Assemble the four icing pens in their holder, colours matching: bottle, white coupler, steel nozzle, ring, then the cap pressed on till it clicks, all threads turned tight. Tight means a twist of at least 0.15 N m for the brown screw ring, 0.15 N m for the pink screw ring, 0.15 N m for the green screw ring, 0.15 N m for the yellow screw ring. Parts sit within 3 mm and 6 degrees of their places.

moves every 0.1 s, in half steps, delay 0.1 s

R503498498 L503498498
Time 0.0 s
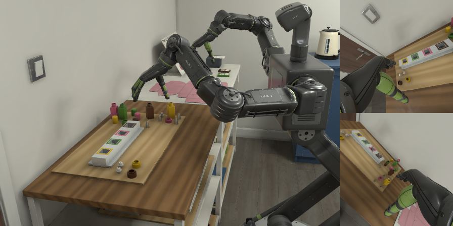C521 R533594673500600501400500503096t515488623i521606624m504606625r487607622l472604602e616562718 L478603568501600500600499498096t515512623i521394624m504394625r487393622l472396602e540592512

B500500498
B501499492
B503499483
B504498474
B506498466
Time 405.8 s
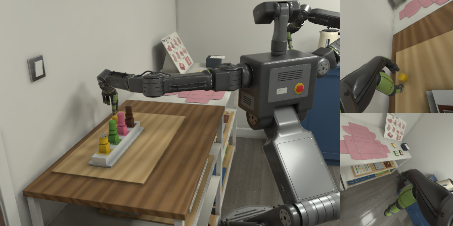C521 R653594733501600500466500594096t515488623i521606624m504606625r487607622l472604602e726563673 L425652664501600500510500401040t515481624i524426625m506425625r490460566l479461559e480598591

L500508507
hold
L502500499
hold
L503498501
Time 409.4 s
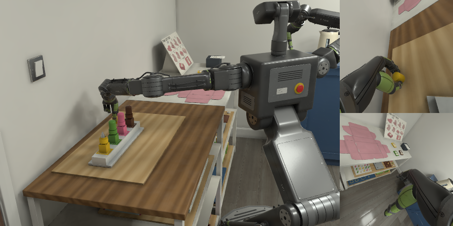C521 R653594733501600500466500594096t515488623i521606624m504606625r487607622l472604602e726563673 L424664666500600500511500401023t515471624i524433625m507433625r490460563l479461557e479600594

L502454484m499505498r500500497
L503444464t501490498r500500497l500500498
L502442443500498500500t501490497m500505498r500500497l500500498
L505446425t501489497i499505499l500500498
L505450415500496500500m500505498r500499498l500499498
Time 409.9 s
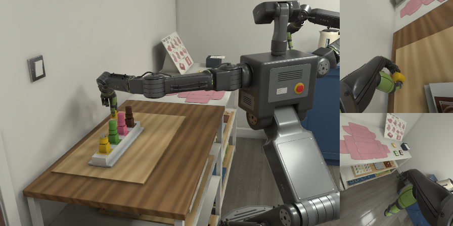C521 R653594733501600500466500594096t515488623i521606624m504606625r487607622l472604602e726562673 L424652657500600500512500401023t515471624i524433625m506433625r491460559l479460553e481598587

L505452407t501488497i499506498m500506498
L505454400500496500500r499499499l500499499
L506456397500496500500t501487497r499499499l500499499
L504456396499496498500e530504444
L504456396499496498500r500499499
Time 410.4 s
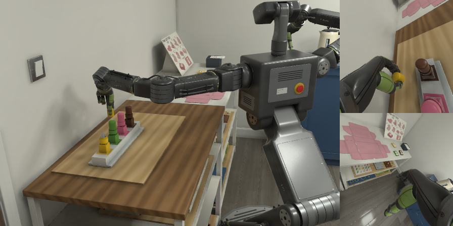C521 R653594733501600501466500594096t515488623i521606624m504606625r487607622l472604602e726562673 L426640630500600501516501401023t515471624i524433625m507433625r490459557l478459551e488596568

L506456395499496498500
L506456395499496498500
L505456393500494500500
L505456393
L504456396497496499500
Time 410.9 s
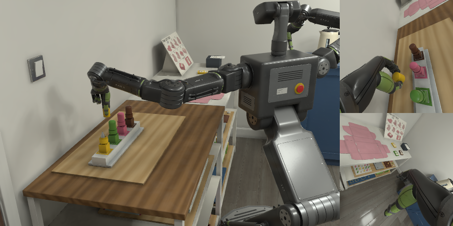C521 R653594733501600501466500594096t515488623i521606624m504606625r487607622l472604602e726563673 L427628601500600501520501402023t515471624i524433625m507433625r490458556l478459551e497596556

L504460398497496499500
L504466403
L505482407500498500500
L506498419500496500500
L503516447
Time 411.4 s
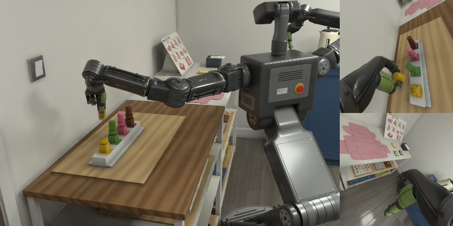C521 R653594733501600501466500594096t515488623i521606624m504606625r487607622l472604602e726563673 L428620574500600501523501403023t515471624i524433625m507433625r490458556l478459551e500593552

L502530474
L501528494
L501520502497500499500
L499512503
L499508503
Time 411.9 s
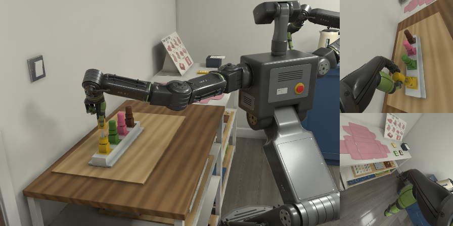C521 R653594733501600501466500594096t515488623i521606624m504606625r487607622l472604602e726563673 L428627568500600500524500403023t515471624i524433625m507433625r490458556l478459551e502596550

L502504503
L502502503
L501502502
hold
hold
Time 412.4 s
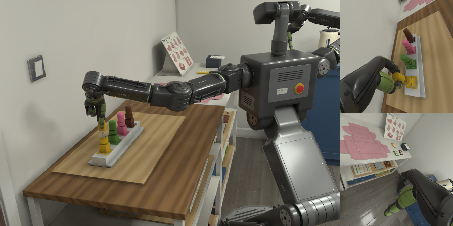C521 R653594733501600501466500594096t515488623i521606624m504606625r487607622l472604602e726563673 L428629568500600500524500403023t515471624i524433625m507433625r490458556l478459551e502596550

hold
hold
L501498504
L502498506
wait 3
L502504503501500502500
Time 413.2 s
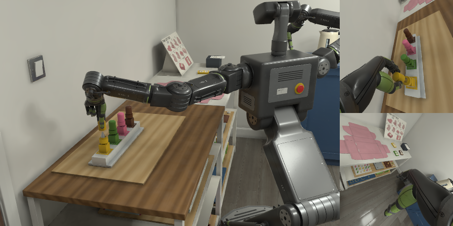C521 R653594733501600501466500594096t515488623i521606624m504606625r487607622l472604602e726563673 L428629568500600500524500403023t515471624i524433625m507433625r490458556l478459551e502597550

L502512506502500503500
L502516503502500503500
L502518503
L502520503t500487497m499507498r500499499
L499520503
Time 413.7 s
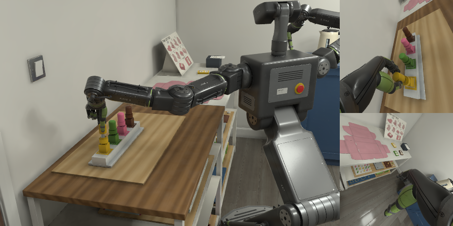C521 R653594733501600501466500594096t515488623i521606624m504606625r487607622l472604602e726563673 L429633569498600501524502403023t515471624i524433625m507433625r490458556l478459551e503599549

L501518502
L501514502
L501508502
L501504502
L501504502
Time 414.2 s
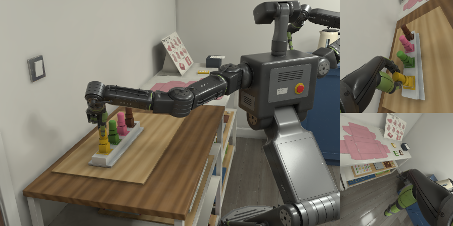C521 R653594733501600501466500594096t515488623i521606624m504606625r487607622l472604602e726563673 L429637569498600502524502403023t515471625i524433625m506433625r490457556l478459551e504601549

L501506502
hold
hold
L500498500501500502500
L502494499
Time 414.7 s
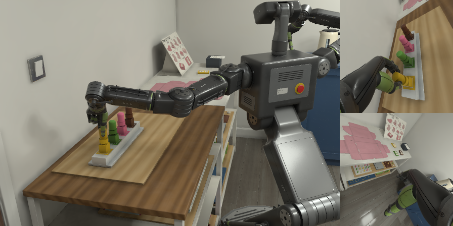C521 R653594733500600501466500594096t515488623i521606624m504606625r487607622l472604602e726562673 L429637569498600502524502403022t514471624i524434625m506433625r490457556l478459551e504602548

L502498499503500501500
L503502501
L501504502
L501506502
L499508503
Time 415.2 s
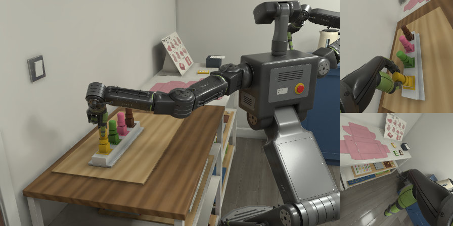C521 R653594733501600501466500594096t515488623i521606624m504606625r487607622l472604602e726562673 L429637569497600503524504403022t514471624i524433625m506433625r490457556l478459551e504602548

hold
hold
L503500501502500503500
L504494499503500505500
L503498501503500505500
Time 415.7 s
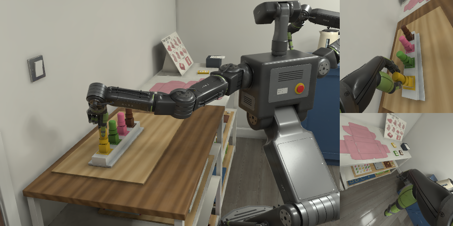C521 R653594733501600501466500594096t515488623i521606624m504606625r487607622l472604602e726562673 L429637569496600504524505403023t514471624i524433625m506433625r490457556l478459551e505603548

L499502503
L500502500t502488496m500507497
hold
L503502501
hold
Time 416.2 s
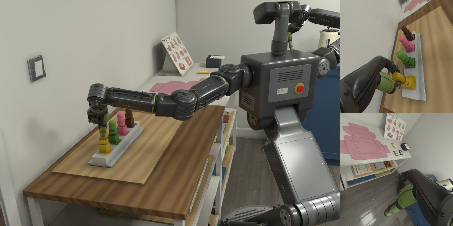C521 R653594733500600501466500594096t515488623i521606624m504606625r487607622l472604602e726562673 L429638568494600505524507403023t514471624i524433625m506433625r490457556l478459551e506604547

L504500502
hold
L501498504
L500496507
L499496506
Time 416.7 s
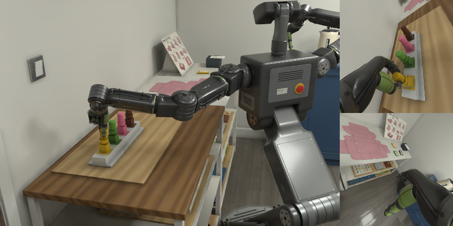C521 R653594733501600501466500594096t515488623i521606624m504606625r487607622l472604602e726562673 L429638568494600505524506403023t515471624i524433625m506433625r490457556l478459551e507604546

hold
L498498501
hold
L500498500
L503498501
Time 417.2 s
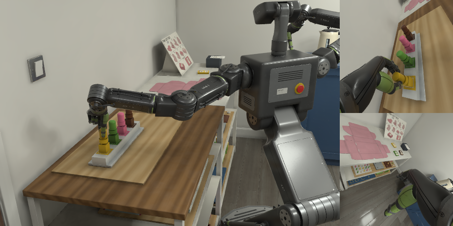C521 R653594733501600501466500594096t515488623i521606624m504606625r487607622l472604602e726562673 L429638568494600505524507403023t515471624i524433625m506433625r490457556l478459551e506604547

hold
L502500503
L502502503
L502502503
hold
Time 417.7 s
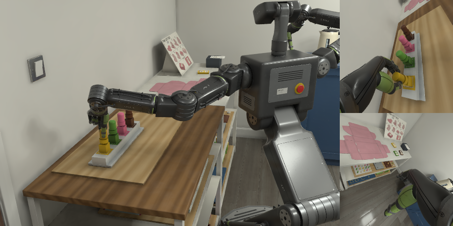C521 R653594733501600501466500594096t515488623i521606624m504606625r487607622l472604602e726563673 L429639568494600505524507403023t515471624i524433625m506433625r490457556l478459551e506604547

hold
Lt501491498i499505499m500505498
L501498502t500497500i500502500m500502500
L501496502t500501500i500499500m500499500
L499492503t500503500i500497500m500497500
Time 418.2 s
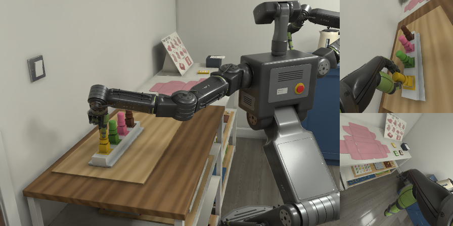C521 R653594733501600501466500594096t515488623i521606624m504606625r487607622l472604602e726562673 L429638568494600505524507403024t514472624i524433625m506433625r490457556l478459551e506604546

L502472506t500505500i500495500m500495500
L506452516500498500500t500507500i500493500m500494500r500500503l500500503
L512446540499496498500i500496500r500501503l500501503
L519450564499494498500t501503500r500502507l501502506
L526462589499492498500r500501503l500501504
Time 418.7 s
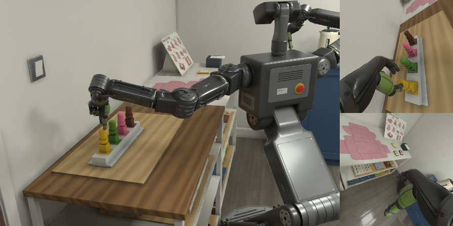C521 R653594733501600501466500594096t515488623i521606624m504606625r487607622l472604602e726562673 L431629574495600505526506404038t514480624i524426625m506426625r490458558l478459553e507601546

L529474604498488497500l500500503
L531486614498486497500r500500502l500500502
L531492621498484497500r500500503
L532496623498484497500r500500502
L535498624499484496500r500500502l500500501
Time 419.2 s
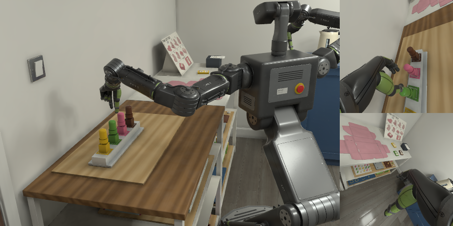C521 R653594733501600501466500594096t515488623i521606624m504606625r487607622l472604602e726562673 L438624603497600502537503407039t515480624i524426625m506426625r490459564l478460558e508599545

L534500619499484496500
L532502611499486496500r500500502
L523504588501492497500r500501501l501501501
L518506565502494499500
L510508537500496500500
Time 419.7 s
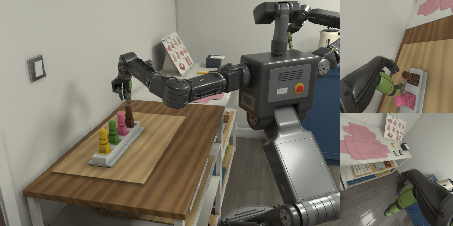C521 R653594733501600501466500594096t515488623i521606624m504606625r487607622l472604602e726563673 L446626630500600500547500412039t515480624i524426625m506426625r490460566l479461559e501594551

L504508517
L502504506
L501502502
hold
hold
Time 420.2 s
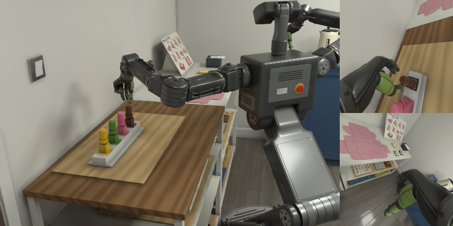C521 R653594733501600501466500594096t515488623i521606624m504606625r487607622l472604602e726563673 L447627634500600500549500413039t515480624i524426625m506426625r490460566l479461560e500594553

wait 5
Lt504498501i500496501
L501500502t529484498i501479500m501489502r500501504l500500501
Lt548463485i502457492m500466503r498491534l499500514
Lt547445468i503441475m499436488r494450554l492478540
Lt520437456i502456476m498437477r493406533l483435537
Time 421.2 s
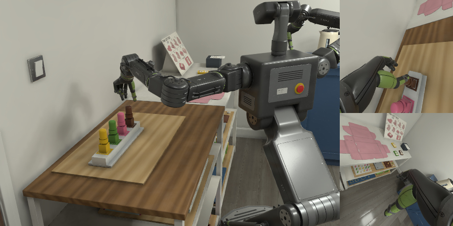C521 R653594733501600501466500594096t515488623i521606624m504606625r487607622l472604602e726563673 L447627634500600500549500413043t554457618i525394622m506403629r490459587l479462569e500594553

Lt493448461i501478484m498463481r494405497l480422512
Lt484470478i500491491l485441487
Lt490491494i499499500m500501500
Lt496506506i493521517m499524514r500505503l498495495
Lt495521513i490555529m500570513r502549521l502520512
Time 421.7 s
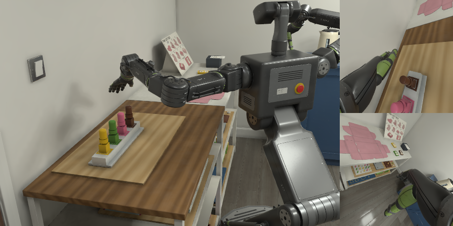C521 R653594733501600501466500594096t515488623i521606624m504606625r487607622l472604602e726563673 L447627634500600500549500413025t558398575i526360601m504355610r482357600l458381589e500594553

Lt485535512i492579522m501595479r506591501l513561510
Lt473544503i497569507m502572456r507589462l518574483
Lt472538495i500540497m502533454r505552451l515555459
Lt480523494i501515497
Lt489512496i501505498r501502491
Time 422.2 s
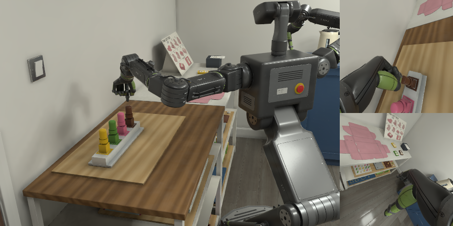C521 R653594733501600501466500594096t515488623i521606624m504606625r487607622l472604602e726563673 L447627634500600500549500413000t530448585i517449625m506456578r490460575l476461570e500594553

Lt495503497r500500494l501500495
L500506500t498502499i500502500
L497520499t499501498r500499496
L497526499l500500499
L498520501i500501500
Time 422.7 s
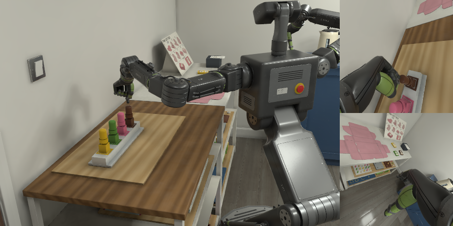C521 R653594733501600501466500594096t515488623i521606624m504606625r487607622l472604602e726563673 L446630633500600500548500413000t522456581i517451625m506457574r490460566l478461560e500594552

L501512502
L501510502i500499500
L502516499i500499500
L501520497
L501524497
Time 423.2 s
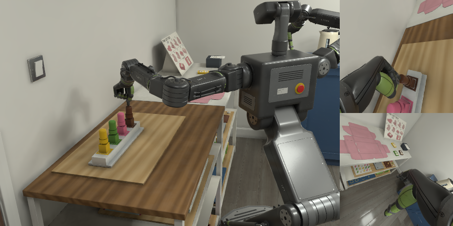C521 R653594733500600501466500594096t515488623i521606624m504606625r487607622l472604602e726563673 L446633633499600501549502413000t521456580i518455624m506457574r490460566l478461560e500594552

L501526497i500499500
L501528497i499496501
hold
Li499495502
Li499494502
Li499493502
L501532494i499495502
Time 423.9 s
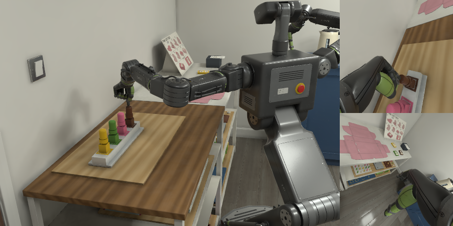C521 R654594733500600501466500594096t515488623i521606624m504606625r487607622l472604602e726562673 L446633634499600502549503413000t521456580i518455624m506457574r490460566l478461560e501594552

L501538494
L503544493i499494502
L502546492i499493502
L502548492
Li499492502
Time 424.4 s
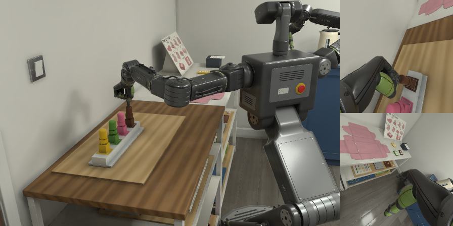C521 R654594733500600501466500594096t515488623i521606624m504606625r487607622l472604602e726562673 L446633634498600504549504413000t521456580i518455624m506457574r490460566l478461560e501594551

L501540494i498490503
L501528497i498489503
L500514500i499492503
L501500502i499491502
L501492502i499492502
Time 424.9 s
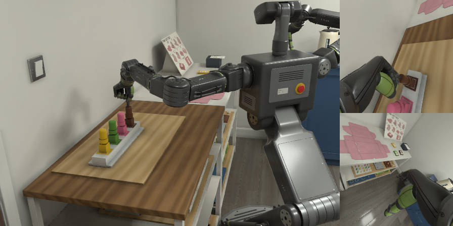C521 R653594733501600501466500594096t515488623i521606624m504606625r487607622l472604602e726562673 L446632633499600501549502413000t521456580i517452625m506457574r490460566l478461560e501594552

L501488502
L497484492i499499500
L492478474i500503499
L487478448i501504499
L479488425i501505499
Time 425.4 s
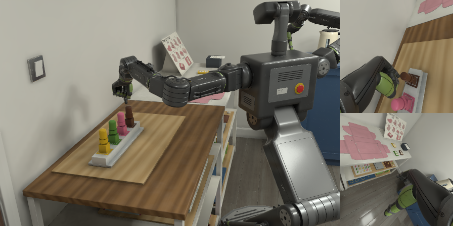C521 R653594733501600501466500594096t515488623i521606624m504606625r487607622l472604602e726563673 L445629629500600500549500413000t521456580i516447626m506457574r490460566l478461560e501593551

L478496421i501504499e526514475
L481502433i500504499
L487504456
L493506478i500501500
L498504494
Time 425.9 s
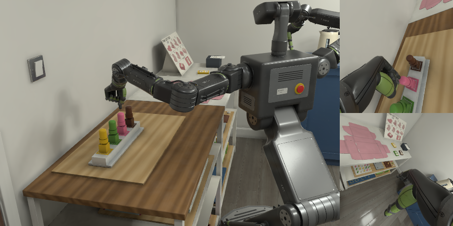C521 R653594733501600501466500594096t515488623i521606624m504606625r487607622l472604602e726563673 L440629612500600501549501413000t521456580i517452624m506457574r490460566l478461560e507596546

L501502502
L501502502
hold
hold
hold
L501506504
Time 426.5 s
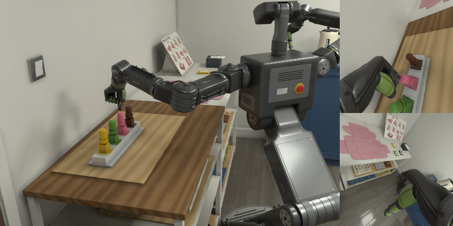C521 R653594733501600501466500594096t515488623i521606624m504606625r487607622l472604602e726563673 L440630611500600500549500413000t521456580i517452624m506457574r490460566l478461560e507596545

L502512506
L501514504
L499512503
L500516500
L502522499
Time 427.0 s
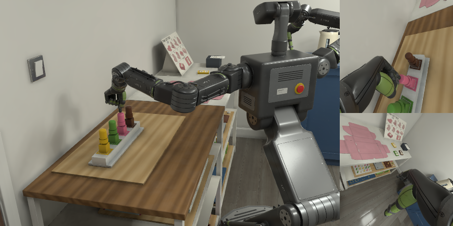C521 R653594733501600501466500594096t515488623i521606624m504606625r487607622l472604602e726563673 L440632612500600501549501413000t521456580i517454624m506457574r490460566l478461560e508597545

L502532496i500498501
L501540494i499497501
L499544491
L499548491
L499550491
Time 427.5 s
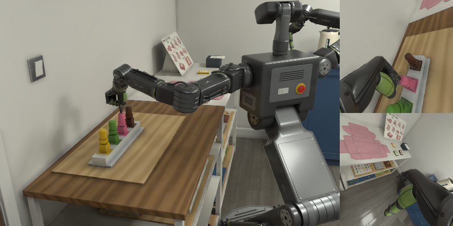C521 R654594733500600501466500594096t515488623i521606624m504606625r487607622l472604602e726562673 L440633613498600503549504413000t521456580i518457623m506457574r490460566l478461560e508597545

L501548490i499493502
L493504500500500500500
hold
Li499493502
Li499495502
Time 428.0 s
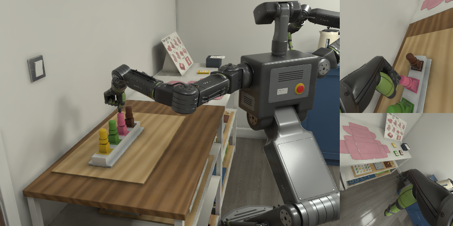C521 R653594733501600501466500594096t515488623i521606624m504606625r487607622l472604602e726562673 L439633613498600504549505413000t521456580i518455623m506457574r490460566l478461560e508598545

hold
L500504500i499495502
L498504501i499495502
L498502501
L499500503
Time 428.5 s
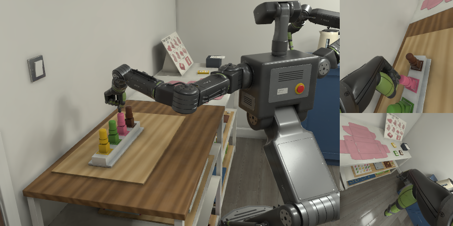C521 R653594733500600501466500594096t515488623i521606624m504606625r487607622l472604602e726563673 L439632612498600504549505413000t521456580i517452624m506457574r490460566l478461560e508597544

L499496498i499497501
L499484484499500498500
L498472465496500498500i499498501
L490476439496500498500i500502499
L480486420496500498500i501503499
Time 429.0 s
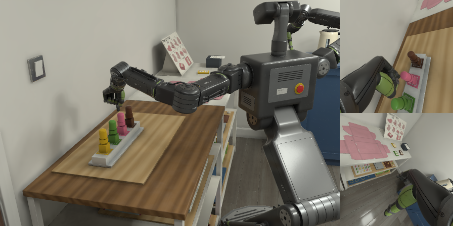C521 R653594733501600501466500594096t515488623i521606624m504606625r487607622l472604602e726563673 L439629607499600502549503413000t521456580i517449625m506457574r490460566l478461560e509597544

L476496422496500498500
L481502440496500498500
L489504466
L495506486497500499500
hold
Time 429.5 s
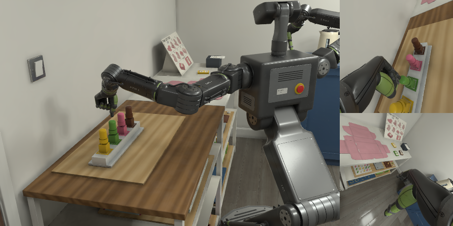C521 R653594733501600501466500594096t515488623i521606624m504606625r487607622l472604602e726563673 L434629590501600500549500413000t521456580i518453624m506457574r490460566l478461560e511597543

L501502502
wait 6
L501498504
hold
hold
hold
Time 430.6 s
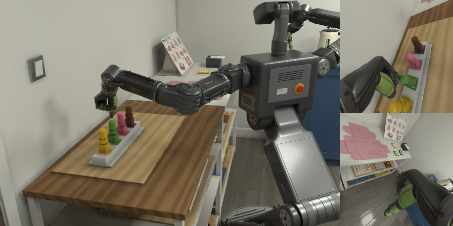C521 R653594733501600501466500594096t515488623i521606624m504606625r487607622l472604602e726563673 L434630590501600499549499413000t521456580i518453624m506457574r490460566l478461560e511597543

L501502504
L501508504
L499510503
L501510502
L501514502
L502516499
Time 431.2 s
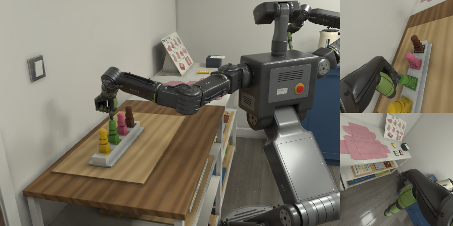C521 R653594733501600501466500594096t515488623i521606624m504606625r487607622l472604602e726563673 L434632590501600499549499413000t521456580i518453624m506457574r490460566l478461560e511598543

L502524496i499498501
L501530497
L498534494
L497536492i499494502
L499536491i499493502
